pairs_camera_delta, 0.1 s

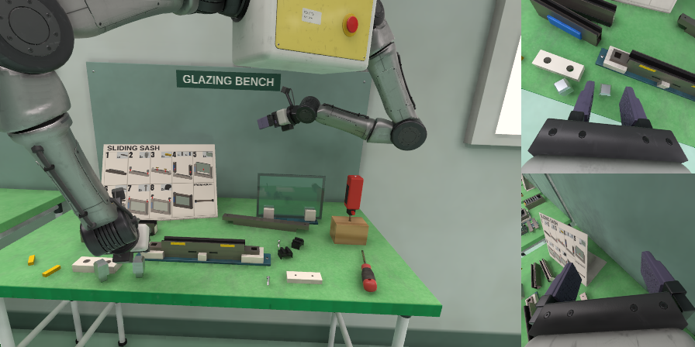R 33 -196 1060, -77 16 61, 59 -19 79, 94. L -304 171 654, -17 39 90, 98 -1 19, 42. Base. Camera 455, 4 -96 -26

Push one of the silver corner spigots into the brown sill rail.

R: position x=+0 y=+0 z=+0 | L: position x=-2 y=-2 z=+8 rotation rx=-1.2 ry=+0.0 rz=-0.4 | base forward=+0 left=+0 turn_left=+0.0
